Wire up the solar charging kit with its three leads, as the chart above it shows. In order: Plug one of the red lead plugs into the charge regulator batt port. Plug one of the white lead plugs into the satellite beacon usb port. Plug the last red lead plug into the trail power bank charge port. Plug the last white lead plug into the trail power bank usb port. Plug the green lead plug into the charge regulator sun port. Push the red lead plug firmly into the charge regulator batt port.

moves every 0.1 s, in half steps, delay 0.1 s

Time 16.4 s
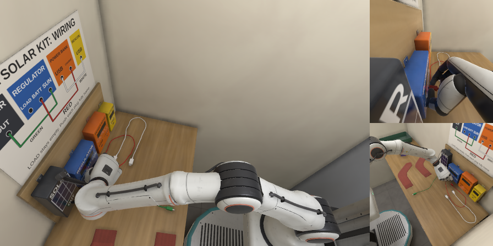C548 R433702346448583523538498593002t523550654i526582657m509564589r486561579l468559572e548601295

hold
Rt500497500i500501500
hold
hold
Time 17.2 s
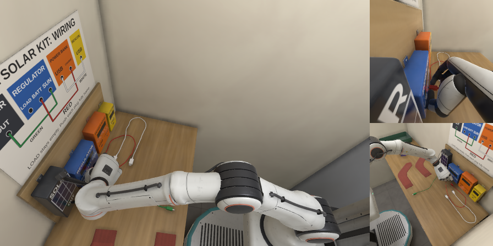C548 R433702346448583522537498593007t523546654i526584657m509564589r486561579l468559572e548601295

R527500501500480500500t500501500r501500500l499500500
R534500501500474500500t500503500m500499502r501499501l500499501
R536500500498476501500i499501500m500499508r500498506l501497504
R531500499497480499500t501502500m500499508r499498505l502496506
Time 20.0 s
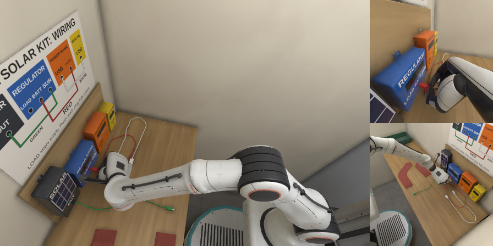C548 R441702345445583509514498599000t523556655i526575658m509563594r486558585l470558576e557589298

R486496500
Rt503512494i502488493m500500498r499502498l500501498
R486496500
Rt504513494i503487493m500500498r500502498
R486496500
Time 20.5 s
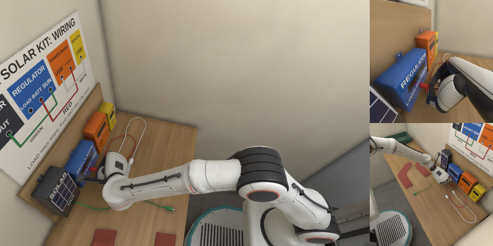C548 R440702345445583509514498599000t521557655i526576658m509563591r485560581l469559574e556589298

hold
hold
R487494499t503512495i500487493m500501499r499501499l500501499
R492494498t503511495i500488493
R497496499t503510495
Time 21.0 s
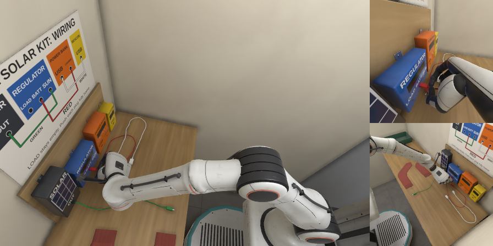C548 R440702345445583509514498599000t522557655i528576658m509564590r486561580l469559573e556589298

R504498499i501489494r500500499
R507498500t504509496
R510500501i502490494
hold
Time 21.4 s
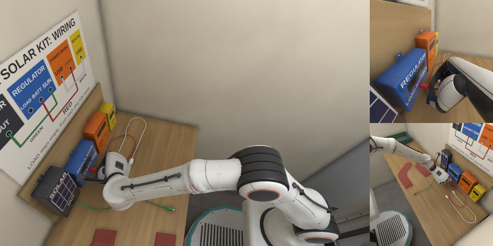C548 R440702345445583509513498599000t522557655i526575658m509564589r486561579l468560572e557588298

R507498500i502491495
hold
hold
R503498501
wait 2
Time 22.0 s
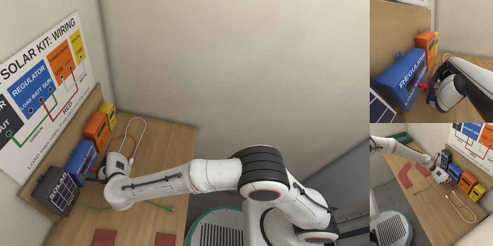C548 R441702345445583509513498599000t522557655i527575658m509564589r486561579l468560572e557588298

hold
R503498501
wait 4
Rt503506496i501493495m500499501r500499501l501499501
Rt502499498i499501497m500498507r500498506l502497504
Rt502492500i498509498m499498512r500497511l501498507
Rt501491501i498511500m499499513r500497511l501497509
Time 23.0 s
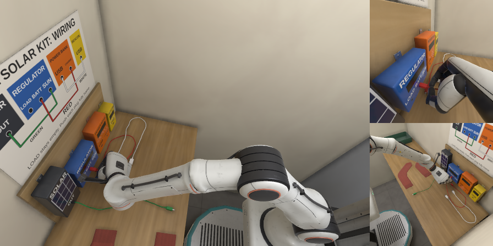C548 R441702345445583509513498599000t524555654i526576656m509562594r486559584l469557575e557588298

Rt500492500i499509501r500499507
Rl501498504
Rt500499500i500501500m500500502r500500502l500500502
Rm500500501
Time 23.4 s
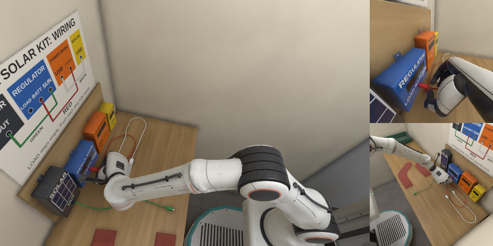C548 R441702345445583509513498599007t524546655i525587657m509562605r486557593l470555584e557588298

R504492499
R512482500
R518476498
R521478499
R527476497
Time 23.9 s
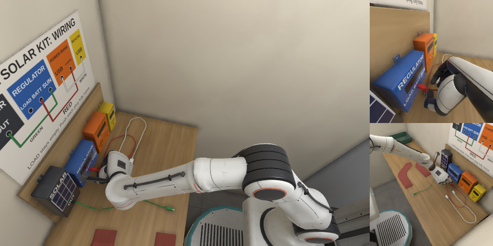C548 R443699345445583509513498599007t524546655i525587657m509562605r486557594l469555584e559586298

R537472495
R545474504494490499500t500494500i499506500
R550482522486476497500t499488500i498511500
R543498544482464498500t499488501i498511500
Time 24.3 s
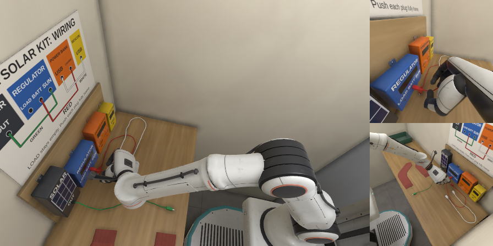C548 R450694344445583506511499599009t524545655i525589657m509562605r486557594l469555584e566578298

R525516560477456498500
R510526563483454499500t500498499
R504522554492456503500
R504520543498460504500
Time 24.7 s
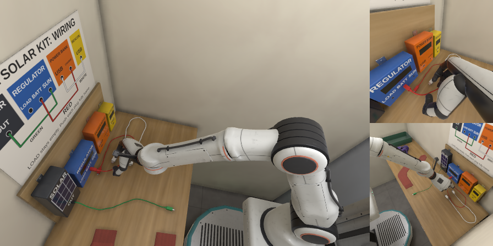C548 R455696354448583479481513597026t523534656i523599657m509562605r486557594l469555584e574575310

R502512537502468506500
R500508533507472507500
R497508533511472510500
R500516536515472512500
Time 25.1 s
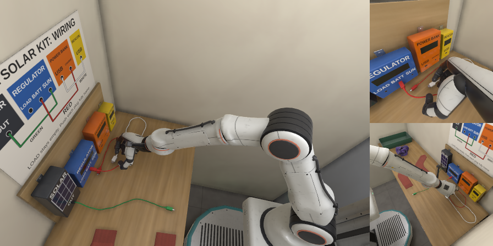C548 R456701361454582466455511589026t523534654i523600657m509562605r486557594l469555584e573578319

R500518543517476511500
R502520539512488507500
R502520529
R501512516
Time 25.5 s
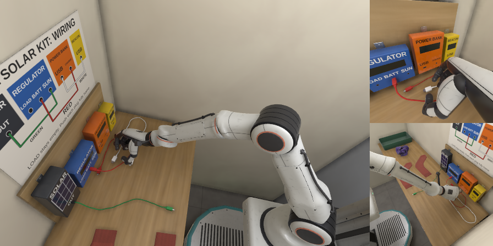C548 R456705369455583466440500580026t523534654i523600657m509562605r486557594l469555584e571583326

hold
R501496502503500501500
R502496499
hold
